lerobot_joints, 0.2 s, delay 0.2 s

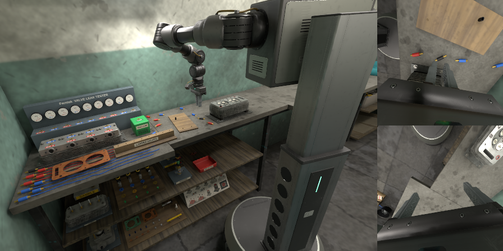R joints 123 35 -126 123 -62 14 -158, 450 -260 1103, 0 0 -100, 48 88 0, 110. L joints 91 36 -121 104 -61 -5 80, 485 284 915, 0 0 -100, 97 25 0, 17. Torso joints 839. Base. Camera -598 597 1341, 87 -19 -45, -24 -97 -6
{"right_j1.pos": 122.8, "right_j2.pos": 34.9, "right_j3.pos": -126.5, "right_j4.pos": 123.3, "right_j5.pos": -62.1, "right_j6.pos": 13.7, "right_j7.pos": -158.4, "right_grip.pos": 100, "left_j1.pos": 91.5, "left_j2.pos": 36.5, "left_j3.pos": -120.5, "left_j4.pos": 103.8, "left_j5.pos": -60.8, "left_j6.pos": -5.5, "left_j7.pos": 80.3, "left_grip.pos": 15, "t1.pos": 838.6, "forward.pos": 0.0, "left.pos": 0.0, "turn_left.pos": 0.0}

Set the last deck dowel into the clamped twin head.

{"right_j1.pos": 122.8, "right_j2.pos": 34.9, "right_j3.pos": -126.5, "right_j4.pos": 123.3, "right_j5.pos": -62.1, "right_j6.pos": 13.7, "right_j7.pos": -158.4, "right_grip.pos": 100, "left_j1.pos": 89.5, "left_j2.pos": 42.5, "left_j3.pos": -123.0, "left_j4.pos": 90.0, "left_j5.pos": -56.7, "left_j6.pos": -0.4, "left_j7.pos": 62.2, "left_grip.pos": 15, "t1.pos": 838.3, "forward.pos": 0.1, "left.pos": 0.0, "turn_left.pos": 0.0}
